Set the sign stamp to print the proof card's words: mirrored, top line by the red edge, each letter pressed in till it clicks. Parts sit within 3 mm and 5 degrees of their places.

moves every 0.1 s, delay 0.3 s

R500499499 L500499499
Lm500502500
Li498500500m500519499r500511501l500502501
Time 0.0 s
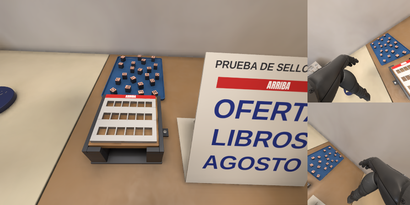C546 R540484333500600500486500599096t515488623i521606624m504606625r487607622l472604602e586490273 L444504300500600500514500401096t515512623i521394624m504394625r487393622l472396602e391498241 E491529

Li496500500m500544485r500542494l502524507
Li495500500m501554462r502563467l506554496
Lm502540457r503550448l507560468
Li498500500m502516470l505537455
Lm501504488l501510466
Lm500501494l500500486
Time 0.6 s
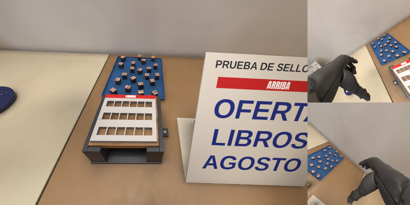C546 R540484333500600500486500599096t515488623i521606624m504606625r487607622l472604602e586490273 L444504300500600500514500401076t515512623i517395624m505448598r489451601l476439605e391498241 E491529

Li500501500m500500495r500499495l500499494
Lt500494501i500506501
L501498499t500489501i500511501
Lt500488501i500514501
Lt500487500i500514500
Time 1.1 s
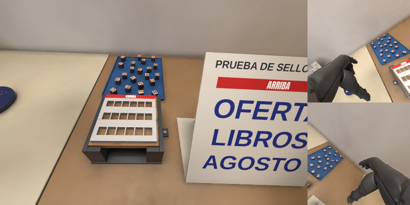C546 R540484333500600500486500599096t515488623i521606624m504606625r487607622l472604602e586490273 L444504300500600500514500401071t515512623i515395624m506456576r490461569l479462562e391498241 E491529

Lt500488500i500513500
Lt500487500i500513500
Lt500487500i500512500
Lt500489500i500512500
Lt500491500i500505500
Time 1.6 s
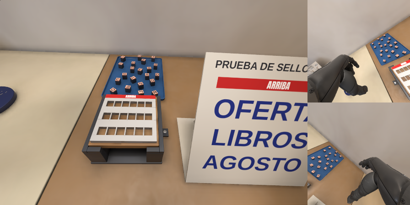C546 R540484333500600500486500599096t515488623i521606624m504606625r487607622l472604602e586490273 L444504300500600500514500401043t515494624i515416625m506456574r490460566l479461560e391498242 E491529

Lt500491500i500504500
Lt500499499i500504499
Lt501489497i502516496m500500498r500499498l500500498
Lt500498500i500502500m500500501r499500500l501500500
Lt500490499i500506499m500500499r500500499l500500499
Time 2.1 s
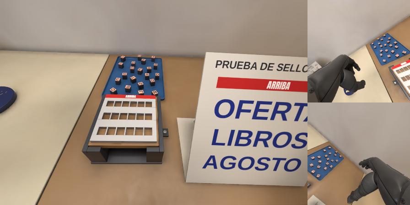C546 R540484333500600500486500599096t515488623i521606624m504606625r487607622l472604602e586490273 L444504300500600500514500401018t515476624i516430625m506456574r490460566l479461560e391498242 E491529

Lt499503501i498494502m500500501r500500501l500500501
Lt500496499i500503499r501500500l501500500
Lt500504501i499495501r500500501l500500501
Lt500503501
hold
hold
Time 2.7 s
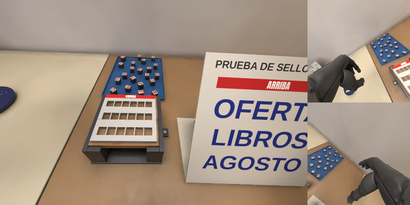C546 R540484333500600500486500599096t515488623i521606624m504606625r487607622l472604602e586490273 L444504300500600500514500401009t515471623i516436624m506456574r490460566l479461559e391498242 E491529

hold
hold
L500498498
hold
L500498498
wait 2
R501498498 L501498498
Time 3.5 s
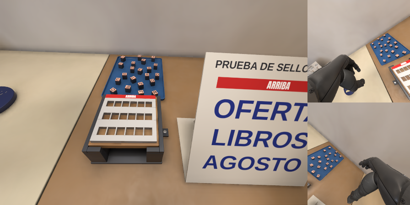C546 R540484333500600500486500599096t515488623i521606624m504606625r487607622l472604602e586490273 L444504300500600500514500401014t515473624i515433625m506456574r490460566l478461560e391498242 E491529

R501495497 L501495497
R501490496501500500500e499494500 L501490497501500500500e501497505
R500484496e499488499 L500485496e501494507
R500480496e499482497 L501481496e501488505
R500478497e498479496 L500479497e502484503
R500475498e496476495 L500474499e504480501
R500471498e493474495 L500471499e505479501
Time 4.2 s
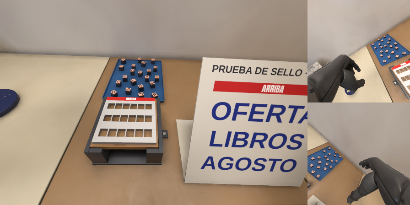C545 R540483334500600501486499599096t515488623i521606624m504606625r487607622l472604602e586491275 L444504301500600501514501401014t515473624i515433625m506456574r490460566l478461560e391500244 E491529

R500472499501500500500e493474495 L501472499e506479501
R501474499e495476494 L500475499e504480500
R501478500e496478495 L500477499501500500500e503481499
R500478500e495478495 L500477500e503481498
R500478499e496478495 L501478500e503481498
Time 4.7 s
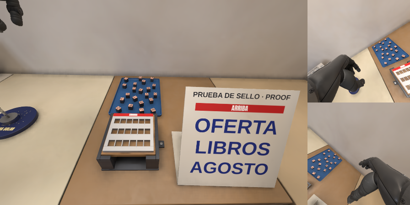C540 R538486343500600501485499599096t515488623i521606624m504606625r487607622l472604602e582494282 L443507310500600500514500401014t515473624i515433625m506456574r490460566l478461560e392506255 E491529

R500479499e497479496 L501480499e503481499
R500478499e496478496 L500479499e503481499
R500479499e496478496 L500478499e503480498
R500480499e496479496 L500479499e503481499
R501480500e496479497 L500480499e503482499
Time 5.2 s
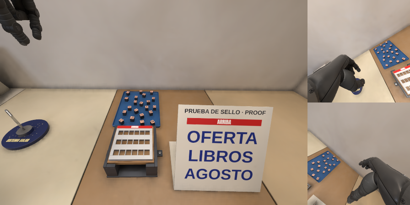C537 R537489351500600501485499599096t515488623i521606624m504606625r487607622l472604602e579497287 L442509318500600501514501401014t515473624i515433625m506456574r490460566l478461560e392510261 E491529

R501479500500500500500e496478496 L500480500e503482500
R500479500e496478497 L500479500e503481499
R500478499e495478497 L500478499e504480500
R500478499500500500500e495479497 L501478499500500500500e504480500
R500480499e497479497 L500480500e503482501
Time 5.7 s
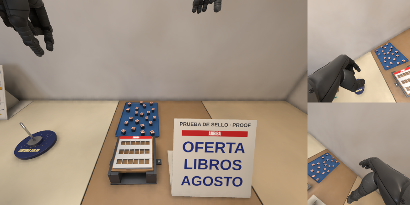C534 R536492358500600501485499599096t515488623i521606624m504606625r487607622l472604602e576498292 L440512325500600501514501401014t515473624i515433625m506456574r490460566l478461560e393514267 E491529

R500479500e496478497 L500479500e503481501
R501480500e497479498 L500480499e502482500
R500479500e496479498 L500479499e503482501
R500480499500500500500e497480499 L500480500e503482502
R500480500e497480499 L501480500499500500500e503482502
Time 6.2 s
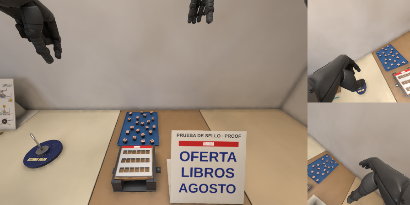C532 R535494364500600501485499599096t515488623i521606624m504606625r487607622l472604602e573500295 L440514330500600501514501401014t515473624i515433625m506456574r490460566l478461560e393516272 E491529

R500480500e498479499 L501480499e503482502
R500479500500500500500e497479499 L500478499e503482503
R501478499e497478499 L500477500e503482503
R501478499e497479499 L500478500e503483504
R501481499e499480500 L500481499e502486505
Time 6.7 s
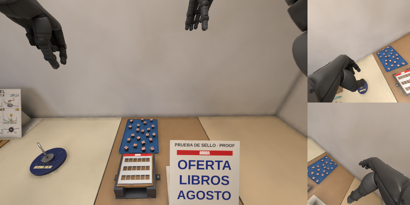C530 R534495368500600501485499599096t515488623i521606624m504606625r487607622l472604602e571500297 L439515334500600500514500401014t515473624i515433625m506456574r490460566l478461560e394518276 E491529

R500484499500500500500e503483501 L500484499e501488505
R500489499e505487502 L501489499e501492505
R501493499e503493502 L501494499e501497505
Le502501504
hold
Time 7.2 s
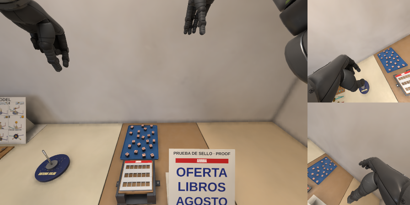C529 R534496370500600500485500599096t515488623i521606624m504606625r487607622l472604602e570501299 L439516336500600500514500401014t515473624i515433625m506456574r490460566l478461560e395521279 E491529

hold
hold
hold
hold
R500499499 B499501496
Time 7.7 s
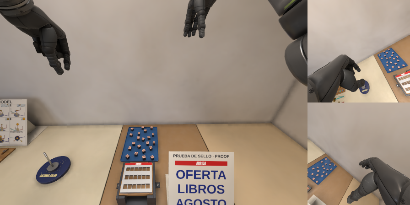C529 R534498370500600500485500599096t515488623i521606624m504606625r487607622l472604602e571503300 L439518336500600500515500401014t515473624i515433625m506456574r490460566l478461560e395524281 E491529

B498503490
B496506482
B494508475
B492511468
B491513461
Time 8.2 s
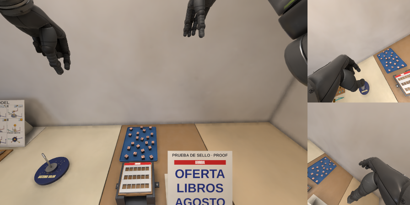C529 R534498370500600500485500599096t515488623i521606624m504606625r487607622l472604602e571503299 L439518336500600500514500401014t515473624i515433625m506456574r490460566l478461560e395524281 E491529

B490515453
B489517447
B487519442
B486521437
B485523431
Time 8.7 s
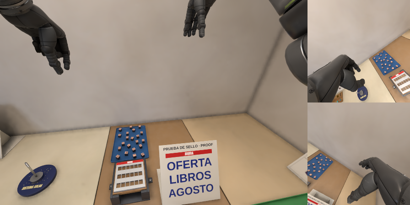C529 R534498370500600500485500599096t515488623i521606624m504606625r487607622l472604602e571502302 L439518336500600500514500401014t515473624i515433625m506456574r490460566l478461560e395524280 E491529

B484525426
B484525424
B483527420
B483528417
B482529414
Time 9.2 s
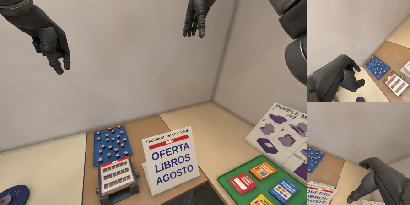C529 R534498370500600500485500599096t515488623i521606624m504606625r487607622l472604602e570503303 L439518336500600500514500401014t515473624i515433625m506456574r490460566l478461560e395524279 E491529

B482529413
B481529414
B481529413
B482529413
B483528415
